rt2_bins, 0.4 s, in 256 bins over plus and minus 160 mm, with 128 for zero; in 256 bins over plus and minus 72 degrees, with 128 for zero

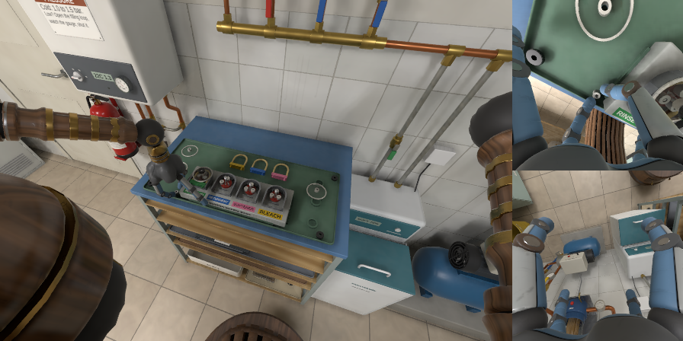R 516 -704 260, 0 0 -100, 84 54 0, 195, tips 0 -110 179, 109 0 179, 0 109 179, -109 0 179. L 486 483 28, 0 0 -100, 98 -19 0, 19, tips 0 20 179, 145 0 158, 0 -19 178, -146 0 158. Base. Camera 111 26 709, 63 21 -75, 32 -95 0

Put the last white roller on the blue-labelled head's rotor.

0 128 128 128 128 128 128 0 128 128 128 128 128 128 128 128 128 128 128 128 131 127 125 128 128 128 226 128 128 128 128 128 128 128 127 128 128 128 128 128 128 128
